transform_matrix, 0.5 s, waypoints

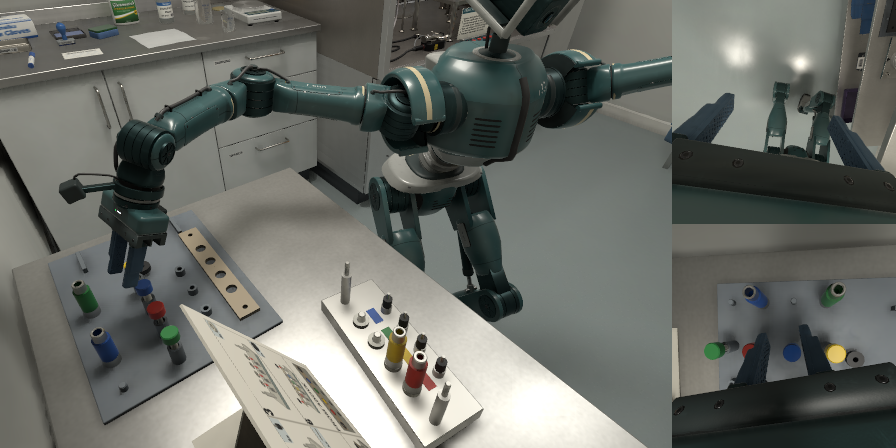R 235 -799 125, 23 -39 -89, -87 -49 0, 35. L 377 177 289, 0 0 -100, 0 -100 0, 110. Base. Camera 775 -654 606, -72 28 -63, 35 94 3
right matrix: 0.438 -0.870 0.226 0.235 -0.777 -0.493 -0.391 -0.799 0.451 -0.005 -0.892 0.125; gripper: 0.035
left matrix: 1.000 0.000 0.002 0.377 0.000 -1.000 -0.001 0.177 0.002 0.001 -1.000 0.289; gripper: 0.110
base: 0.000 0.000 0.000

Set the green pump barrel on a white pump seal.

right matrix: 0.386 -0.900 0.200 0.189 -0.802 -0.435 -0.410 -0.872 0.456 -0.002 -0.890 0.106
left matrix: 1.000 0.000 0.001 0.377 0.000 -1.000 0.000 0.177 0.001 0.000 -1.000 0.289
